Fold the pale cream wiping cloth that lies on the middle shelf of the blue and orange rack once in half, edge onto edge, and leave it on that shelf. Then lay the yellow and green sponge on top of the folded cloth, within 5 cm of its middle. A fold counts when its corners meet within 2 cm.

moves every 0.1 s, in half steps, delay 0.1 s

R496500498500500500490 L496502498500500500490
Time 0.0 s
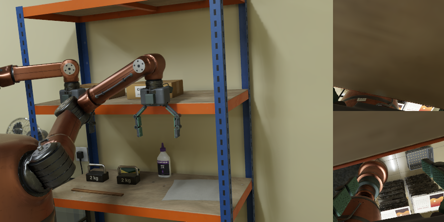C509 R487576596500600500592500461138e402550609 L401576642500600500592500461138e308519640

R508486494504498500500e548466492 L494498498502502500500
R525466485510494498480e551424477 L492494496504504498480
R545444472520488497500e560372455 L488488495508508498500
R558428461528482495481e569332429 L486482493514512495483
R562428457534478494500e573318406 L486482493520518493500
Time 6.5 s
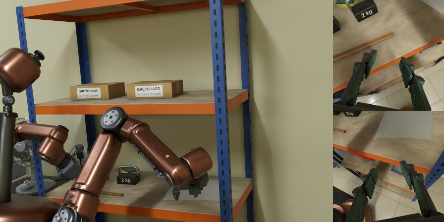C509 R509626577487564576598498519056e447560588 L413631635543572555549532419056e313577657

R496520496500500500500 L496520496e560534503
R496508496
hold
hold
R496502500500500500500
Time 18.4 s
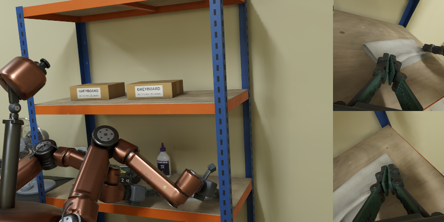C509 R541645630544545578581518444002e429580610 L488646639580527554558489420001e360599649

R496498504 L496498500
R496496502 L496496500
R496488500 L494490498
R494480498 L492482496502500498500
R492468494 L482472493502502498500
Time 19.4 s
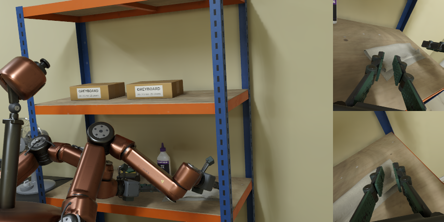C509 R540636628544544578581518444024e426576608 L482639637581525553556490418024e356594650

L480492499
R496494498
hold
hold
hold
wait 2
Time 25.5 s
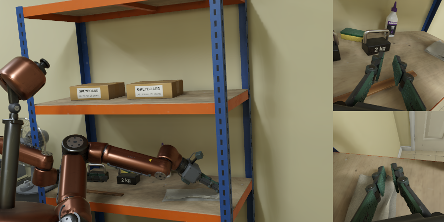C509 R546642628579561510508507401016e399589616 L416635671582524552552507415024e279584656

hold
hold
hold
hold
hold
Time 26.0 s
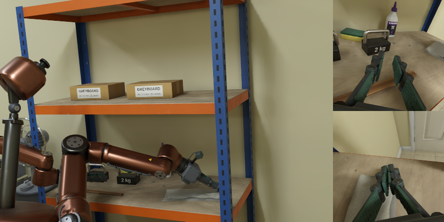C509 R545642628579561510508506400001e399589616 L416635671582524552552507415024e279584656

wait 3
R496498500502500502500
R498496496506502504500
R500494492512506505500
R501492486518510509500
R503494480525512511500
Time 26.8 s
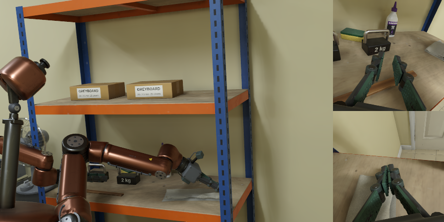C509 R546642627578562511507509401001e400588615 L416635671582524552552507415024e279584656

R503498476527512513500
R501502474529512515500
R499504478525512513500
R499506482523510511500
R498504490514508507500
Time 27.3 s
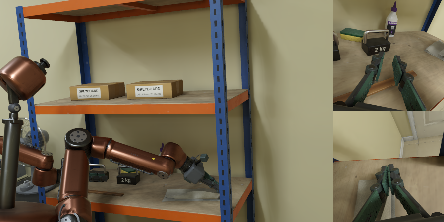C509 R547642623574566515497526404001e404581612 L416635671582524552552507415024e279584656

hold
hold
R496500500
hold
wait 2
R498500500502498502500 L527496481498506506500e572462492
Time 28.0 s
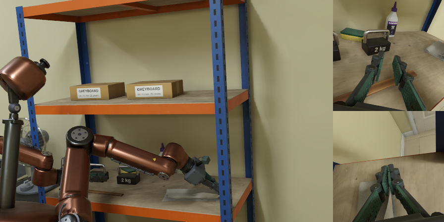C509 R547642621572567517493532406001e406580611 L416635671582524552552507415024e279584656

R498500500502496504500 L558490459497510512510
R500500500504496506500 L583486440495514518500
R500500498504496508500 L591488429493516518520
R498498498504496508500 L590492425493516518500e636438465
R496496500504494508500e556490495 L589498428493514514518e638446463
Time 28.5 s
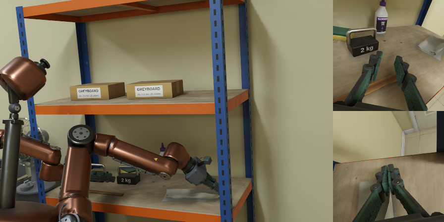C509 R547643621570569520493533406001e408578610 L427633664583532546546509412036e290576653

R496498502504494508500 L589502428495514514500
R500500500504494508500 L593506427495512512500
R500500500504494508500 L595508429495512512500
R498498500504494508500 L595510433495512510500e640482459
R498498500504496508500 L595516439494512508500e638492459
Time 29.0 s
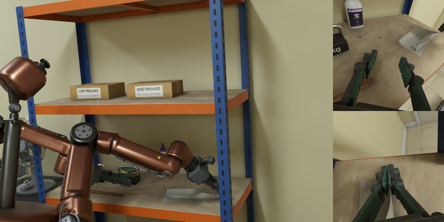C509 R548642621565572524495536407001e411576608 L446633649582543537537509408054e311569648

R498500500504496508500 L597520443494512508500
L602524451494510508500
R498500500502498504500 L604526459492510506500
L605530475494510504500
L603534487492510504500
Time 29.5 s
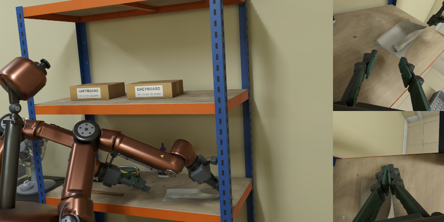C509 R548642621561574528496538408001e414573606 L467637639582550529530507405054e331569643

L594536505494508502500
L583532514494506500500
L561526519
L541520516498504498500
L521512511
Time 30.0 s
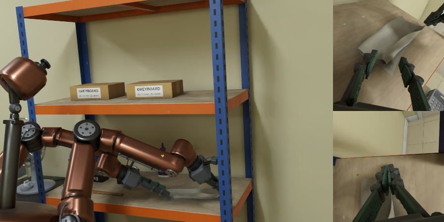C509 R548642621561574528496538408001e414573606 L487643639581553523525504403054e347579644

hold
L500502502500500500500
hold
hold
hold
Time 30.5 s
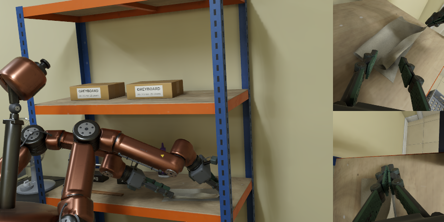C509 R548642621561574528496538408001e414573606 L490644640582553522524503403054e350582645

hold
hold
hold
L496502500
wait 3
L498508502494498496500
L498514504490498497500e532520492
L498518504488498497500
L496514500492498496500
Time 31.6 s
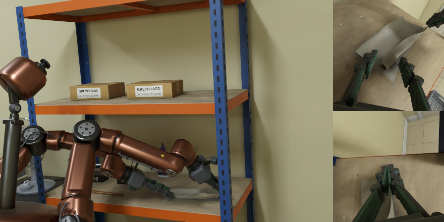C509 R548642621561574528496538408001e414573606 L490645641582553521525501403054e350583646

L494510492
L493506486
L493502482
L493498480
L493494478
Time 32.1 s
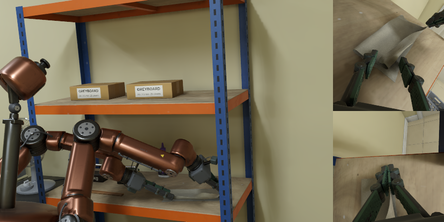C509 R548642621561574528496538408001e414573606 L490647639583552520525497403054e350583645

L493490476
L493486476
L493486478
L495490484
hold
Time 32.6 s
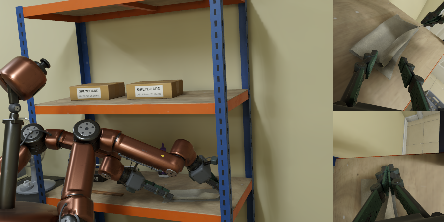C509 R548642621561574528496538408001e414573606 L489645635583553520525497403054e350580643

hold
hold
hold
L492504498
L490506497
L489508489
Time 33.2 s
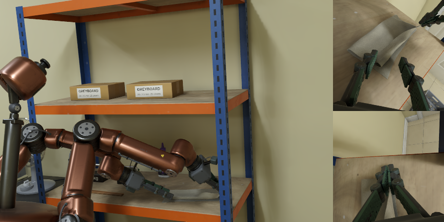C509 R548642621561574528496538408001e414573606 L489644634583553520525497403054e350580643

L489506483
L489504477
L489500475
L491498478
L491496484
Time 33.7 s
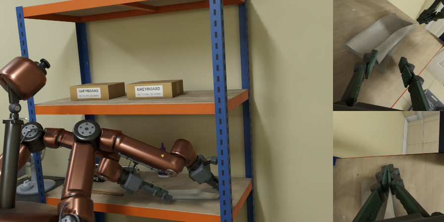C509 R548642621561574528496538408001e414573606 L488645630583553520525497403054e350578641

L494492496
L496486506
L501484518
L503488524
L503500526498500500500
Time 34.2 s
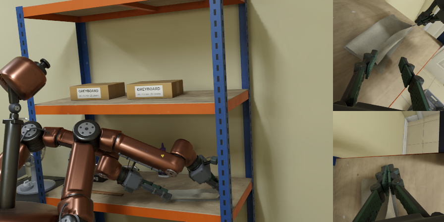C509 R548642621561574528496538408001e414573606 L488642630583553520526497403054e349577641

L503512522
L501514514
hold
L498504502
hold
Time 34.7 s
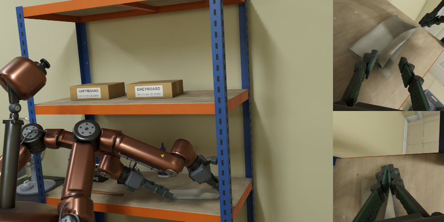C509 R548642621561574528496538408001e414573606 L489644634583553520525496403054e349580644

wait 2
L492504504502500498500
L490508506504500498490
L489512511506502498500
L489514511506502496480
L488512509506502496500
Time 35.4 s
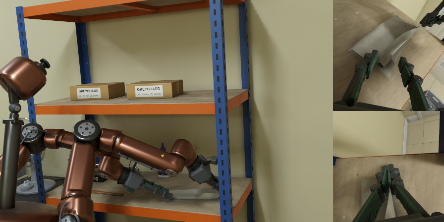C509 R548642621561574528496538408001e414573606 L488644635583552520525497403048e349580644

L490510504506502496479e533504478
L490506500
L492504498502500500470
L492502498
L492500500
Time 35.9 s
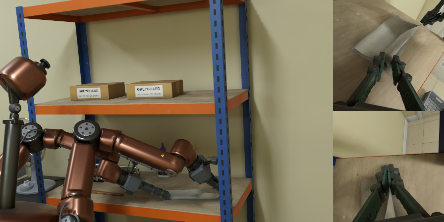C509 R548642621561574528496538408001e414573606 L487646636584550520524500403014e348579643

hold
hold
hold
hold
hold
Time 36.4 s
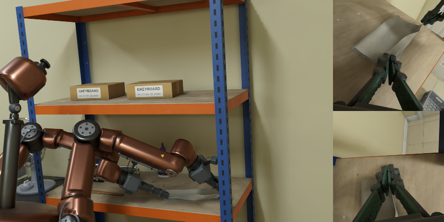C509 R548642621561574528496538408001e414573606 L487646636584550521524500403002e348579643

hold
Le532524498
Le529536511
Le527548521
R498490504504498496500e538510506 L494494502504498496500
R498478508510496492500e533522516 L494482506507496490500
R501458518513494487500e529520515 L495462510511492485500
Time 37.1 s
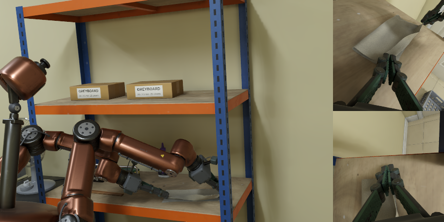C509 R548642621561574528496538408001e414573606 L487646636584550521524500403002e347583647

R503442528517494485500 L493444518513490483500
R508428548517492485500 L495432530515490483500
R513420563517492483500 L498424542515490483500
R518422583517492483500 L501426556515490483500
R521432597517492483500 L503434568513488483500
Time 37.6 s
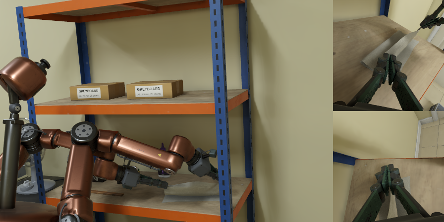C509 R549631627566565539504548412001e411575608 L486635640587539530530506405002e345580647

R523448607517492485500e553518513 L506450572513488483500e526522501
R521462605517492485500 L508464572513490481500e533542514
R516476581515494487500 L507478556511492485500e533544514
R508490550 L502488534
hold
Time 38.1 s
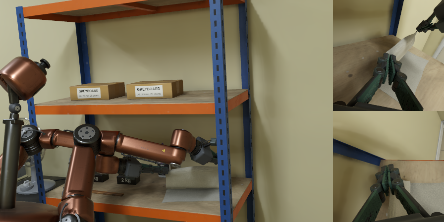C509 R554620647569553549514556419001e413578610 L488625654589526538537511408002e343584650

hold
hold
R496500500
hold
hold
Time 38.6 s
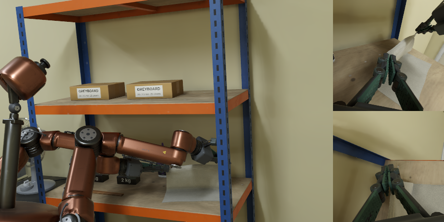C509 R555620649570551550516558420001e414580611 L488624655589524540538512408002e343585652

hold
hold
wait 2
L496502498
R496510496494502504500 L496510494504500502500
R493520486491504510500 L493520488506500506500
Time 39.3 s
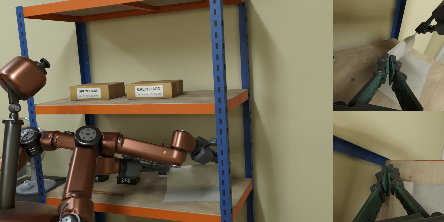C509 R554620649570551550516558420001e413580611 L488624656589524540538512408002e343585652

R488534461487506513500 L490534468508498508500
R483546431485508515500 L485542449508498508500
R477556409483508515500 L483552433508498510500
R475562399483508517500 L480558427508498510500
R475570401483508517500e543486488 L480562429510498509500
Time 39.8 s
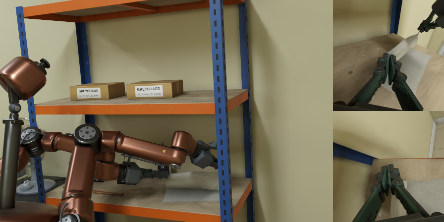C509 R553627640567560543508552415001e413577610 L487630649587526541538518409002e346585650

R476576411483508517500 L481566435508500510500
R480574429483508517500 L483562447506500506500
R485566449483508515500 L486556461
R490550468487506511500 L491544476
R493534484 L493532488
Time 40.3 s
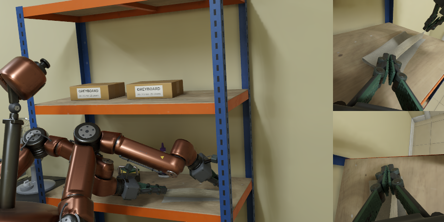C509 R549641623562572532498542409001e414576609 L485643637586528543537524410002e353586646

R496518494
hold
L496504500
hold
hold
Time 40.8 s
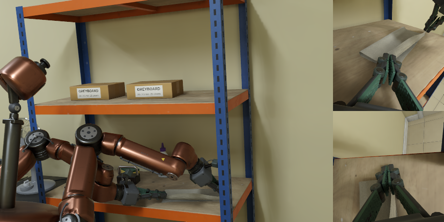C509 R549645621561574528496539408001e415578610 L484646635586528543537524410002e354588646

hold
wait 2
Le528524495
Le527550513
Le527570525
Le525576527
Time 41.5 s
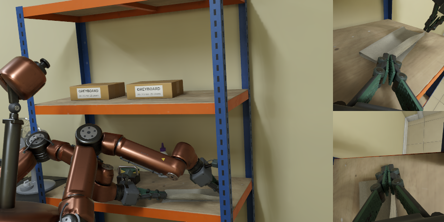C509 R549645621561574528496539408001e415578610 L484647635586529543537524410002e354590648

R498498502 L496498502e525572521
R498484504502496500500 L496486504e522548509
R500466510506494498500 L497472510502496498500e524520495
R503446524514488493500 L499454520502494498500e523496483
R506432540520482491500 L500442532502490498500
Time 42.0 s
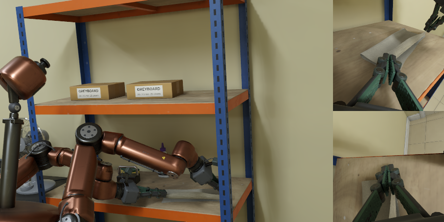C509 R549642622561573531498540408001e415577609 L484644636585528544538525411002e353601655

R511422564525476487500 L504432550502488498500
R514414581529472485500e562498493 L507428562502484498500
R519418595531472484500e570512503 L510430574502484498500
R521428605529474485500e574518506 L512436580502484498500
R519450599521480489500 L512456576
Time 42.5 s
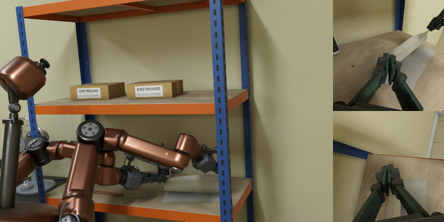C509 R552627636559561553516555418001e418574607 L486631647581527552546525415002e351596654

R514472581 L509474562
R506496544 L502494536
R498514508502500500500 L497510512
R493530476496504502500 L491524488500502500500
R488540455492510504500 L488534469498504502500
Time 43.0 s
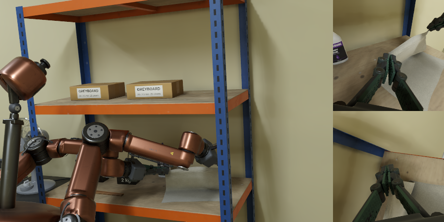C509 R554623648557555561523560424001e422576608 L488627656580526554549525416002e350596654

R485550437485518511500 L484544453494506504500
R480558427481524515500 L481552443492510506500
R478566419475530517500 L479560437490512506500
R478570417473532519500 L481562437488514507500
R480568425473530519500 L481560441488512507500
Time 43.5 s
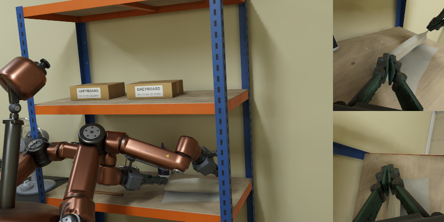C509 R552634635560566546508552415001e418577609 L486636646582531548543523413002e350598655

R483564435477524515500e536512506 L484554451490510506500
R485550449485516511500 L486542461
R488536463 L489532473
R493520478
R496510490 L494510492
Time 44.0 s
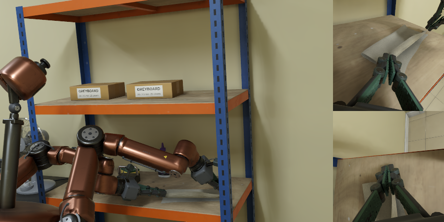C509 R549644623559575530492542409001e416579611 L484645637583535542538520409002e351601656

hold
L496502498
hold
hold
R498498500500502500515 L496502498508502504500
R500496500500502500525 L496502496516504507500
